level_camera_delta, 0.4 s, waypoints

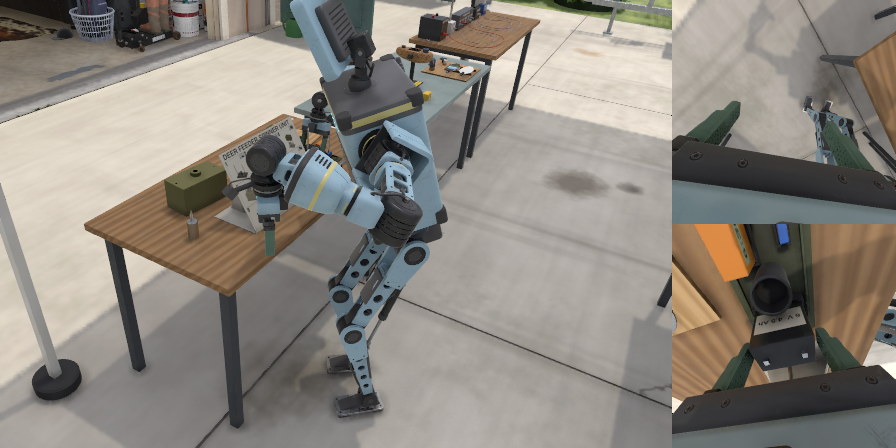R -45 1040 2111, -13 96 -25, 87 -1 -49, 81. L -119 752 1067, 0 100 0, -17 0 99, 110. Base. Camera 1134, 3 55 83, 100 -5 0

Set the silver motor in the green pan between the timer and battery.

R514401515505503498500 L500500500 B500500500
